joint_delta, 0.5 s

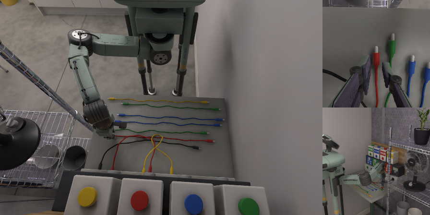R joints 83 106 -83 112 104 -93 119, 631 -206 39, 0 -7 -100, -100 -1 0, 22. Torso joints 572. Base. Camera 865 54 802, -45 -4 -89, -6 100 -2

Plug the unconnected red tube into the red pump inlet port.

R498492476513484522509500 B500500500
